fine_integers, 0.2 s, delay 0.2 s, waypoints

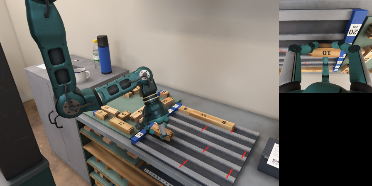R 348 -159 55, 25 1 -97, 48 87 13, 44, tips 0 -29 151, 24 14 151, -29 17 152. Base. Camera -181 -561 579, 64 61 -46, 67 -74 -5
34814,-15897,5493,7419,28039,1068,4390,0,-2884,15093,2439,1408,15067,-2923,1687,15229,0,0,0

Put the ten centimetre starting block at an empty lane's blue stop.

34799,-16180,7093,7874,30182,56,2989,0,-2457,14942,1799,1031,14828,-1688,1025,14841,-6,0,0
